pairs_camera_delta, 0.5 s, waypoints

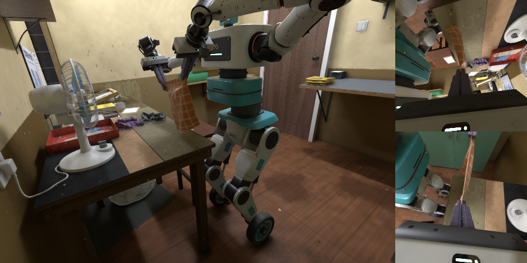R -163 -225 947, 40 91 -10, -82 31 -48, 2. L -54 -224 751, -28 42 86, -89 24 -40, 2. Base. Camera 1134, -6 -92 -38

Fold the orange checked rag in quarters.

R: position x=+24 y=-30 z=+23 rotation rx=+14.3 ry=-2.7 rz=-0.4 grip=+1 | L: position x=+37 y=+11 z=+23 rotation rx=+4.9 ry=+6.8 rz=+4.9 grip=+1 | base forward=+0 left=+0 turn_left=+0.0
